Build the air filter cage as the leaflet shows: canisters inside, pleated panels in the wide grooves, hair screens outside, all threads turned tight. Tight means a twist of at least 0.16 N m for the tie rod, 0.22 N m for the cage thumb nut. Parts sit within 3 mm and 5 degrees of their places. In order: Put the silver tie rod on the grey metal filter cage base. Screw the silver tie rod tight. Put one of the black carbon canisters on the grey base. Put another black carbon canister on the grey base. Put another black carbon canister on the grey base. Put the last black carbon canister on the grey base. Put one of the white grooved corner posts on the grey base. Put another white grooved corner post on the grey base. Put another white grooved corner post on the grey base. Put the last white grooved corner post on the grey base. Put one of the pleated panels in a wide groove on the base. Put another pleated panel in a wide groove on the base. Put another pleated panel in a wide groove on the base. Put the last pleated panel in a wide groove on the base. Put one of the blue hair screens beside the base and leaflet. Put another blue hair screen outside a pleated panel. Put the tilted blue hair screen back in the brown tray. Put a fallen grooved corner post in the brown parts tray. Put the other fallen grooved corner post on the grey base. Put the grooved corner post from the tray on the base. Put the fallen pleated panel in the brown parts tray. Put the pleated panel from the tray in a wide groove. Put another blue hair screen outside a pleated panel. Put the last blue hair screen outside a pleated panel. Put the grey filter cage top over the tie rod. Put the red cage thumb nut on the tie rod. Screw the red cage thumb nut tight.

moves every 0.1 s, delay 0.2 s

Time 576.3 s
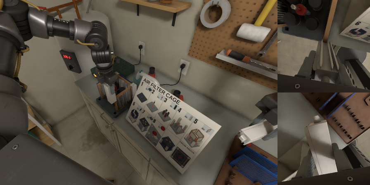C546 R599598300500600500530500404036e634511252 L463621370500600500572500430036e412526347 E525546

L500523500500499501500
L499525500
L500525500
L500524500
L500525500
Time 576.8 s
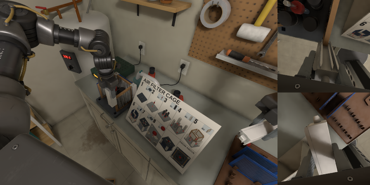C546 R599598300500600500530500404036e634511252 L463632370499600500572500431036e414535349 E525546

L500525499
L500522500e498520502
L500518500e499520502
L500514500
L500510500
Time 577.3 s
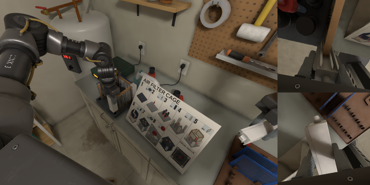C546 R599598300500600500530500404036e634510252 L463643370499600500572500431036e414544351 E525546

L500506499
hold
L500500499
hold
hold
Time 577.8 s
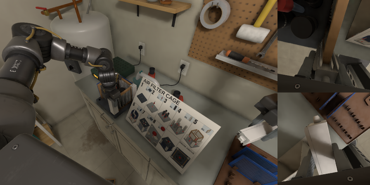C546 R599599300500600500530500404036e634511253 L463648370499600500572501431036e415547351 E525546

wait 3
L501500501
L501502501
L501504500
L500504500
L500504500
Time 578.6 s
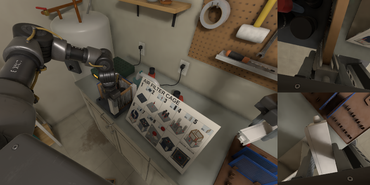C546 R599599300500600500530500404036e634511253 L463649370499600500572500431036e415548352 E525546

L499505500
L500505500
L500505499
L500504499
L500500500
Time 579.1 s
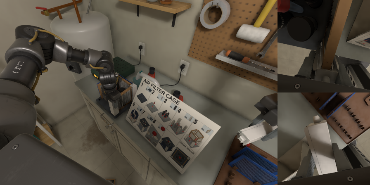C546 R599599300500600500530500404036e634511253 L463652370499600500572500431036e416549352 E525546

hold
hold
hold
hold
hold
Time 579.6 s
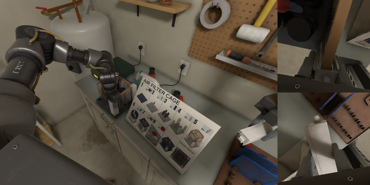C546 R599599300500600500530500404036e634511253 L463652370499600500572500431036e416549352 E525546

L499500499
hold
L499501499
L500502499
L500503499
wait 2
